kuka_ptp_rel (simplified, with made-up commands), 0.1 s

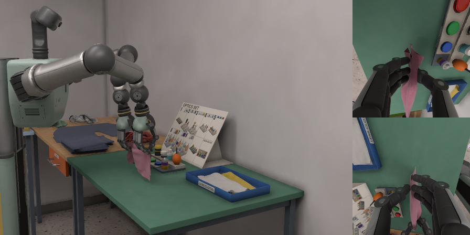R joints 111 35 -111 116 -67 5 -36, 506 -118 161, 14 12 -98, -88 -44 -18, 0, tips 0 -10 145, 23 12 147, 0 7 144, -23 12 147. L joints 110 18 -110 125 -69 -3 41, 426 47 127, 18 -2 -98, 88 44 15, 1, tips 0 10 144, 23 -12 146, 0 -8 144, -23 -12 147. Torso joints 717. Base. Camera 546 -1745 566, 5 98 -17, 100 -5 0

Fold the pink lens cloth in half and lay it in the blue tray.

R: PTP_REL {A1 0.13, A2 1.29, A3 -0.47, A4 -0.18, A5 0.12, A6 -0.82, A7 -1.63}
L: PTP_REL {A1 -0.37, A2 -1.17, A3 0.29, A4 -1.42, A5 0.21, A6 -0.71, A7 0.43}
L: GRIP(0.0)
